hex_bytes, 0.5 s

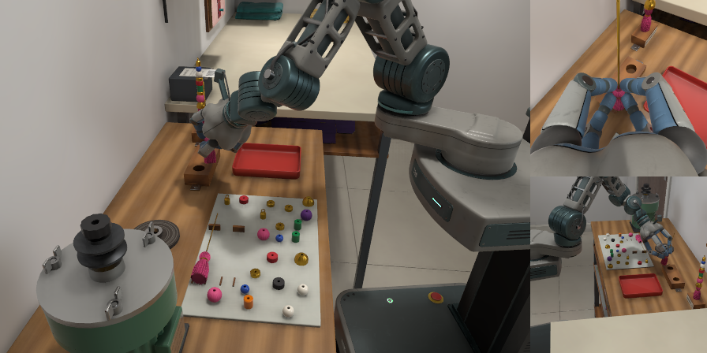R -123 439 867, -43 64 64, 80 60 -6, 16, tips 0 -16 157, 16 0 157, 0 19 158, -19 0 158. Base. Camera 555, 1 53 85, 100 -1 0

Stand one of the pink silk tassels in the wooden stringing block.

A3F750AA7A8C9A6681FD5800800800800800800800800800800800800800800800
